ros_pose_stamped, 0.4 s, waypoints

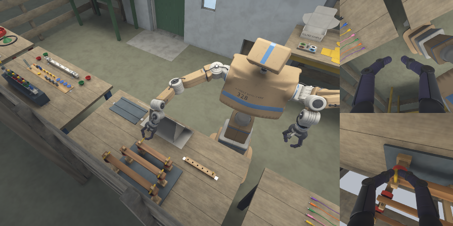R 538 -597 998, 38 -34 -86, 13 94 -31, 5, tips 0 -12 146, 0 10 147. L 308 261 1204, 2 4 -100, -53 -85 -5, 20, tips 0 19 146, 0 -18 147. Base. Camera 1079 -74 2200, -54 -30 -79, -45 89 -4
right_pose: {position: {x: 0.5380, y: -0.5970, z: 0.9976}, orientation: {x: 0.035, y: 0.964, z: -0.167, w: 0.202}}
right_gripper: {position: 0.0049}
right_thumb: {thumb_x: 0.0000, thumb_y: -0.0116, thumb_z: 0.1455}
right_index: {index_x: 0.0000, index_y: 0.0099, index_z: 0.1465}
left_pose: {position: {x: 0.3075, y: 0.2611, z: 1.2037}, orientation: {x: -0.961, y: 0.274, z: -0.005, w: 0.023}}
left_gripper: {position: 0.0205}
left_thumb: {thumb_x: 0.0000, thumb_y: 0.0187, thumb_z: 0.1458}
left_index: {index_x: 0.0000, index_y: -0.0183, index_z: 0.1468}
base: {forward: 0.0000, left: 0.0000, turn_left: 0.000}

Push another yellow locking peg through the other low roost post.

right_pose: {position: {x: 0.5464, y: -0.5978, z: 0.9973}, orientation: {x: 0.035, y: 0.964, z: -0.167, w: 0.202}}
right_gripper: {position: 0.0000}
right_thumb: {thumb_x: 0.0000, thumb_y: -0.0049, thumb_z: 0.1427}
right_index: {index_x: 0.0000, index_y: -0.0017, index_z: 0.1417}
left_pose: {position: {x: 0.3075, y: 0.2611, z: 1.2037}, orientation: {x: -0.961, y: 0.274, z: -0.005, w: 0.022}}
left_gripper: {position: 0.0209}
left_thumb: {thumb_x: 0.0000, thumb_y: 0.0190, thumb_z: 0.1458}
left_index: {index_x: 0.0000, index_y: -0.0186, index_z: 0.1469}
base: {forward: 0.0000, left: 0.0002, turn_left: 0.000}
